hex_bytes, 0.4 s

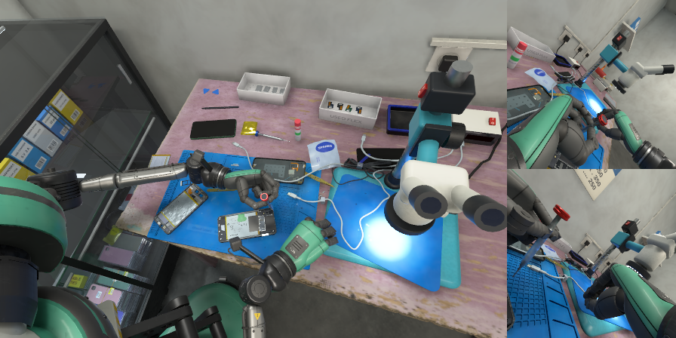R 61 646 214, 49 79 37, 56 -61 56, 0, tips 14 39 124, 21 48 125, 4 50 125, -12 51 122, -28 53 109. L -51 599 266, 52 14 -84, -85 -1 -53, 0, tips 16 -37 106, 19 -54 107, 6 -46 62, -10 -43 56, -22 -42 51. Camera 694, -13 84 52, 99 15 0

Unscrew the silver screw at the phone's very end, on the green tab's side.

7FF800800800800800FF780080080080080080080080080080080080080080080080282F7F84767FC862FE6800800800800800800800800800800800800800800800
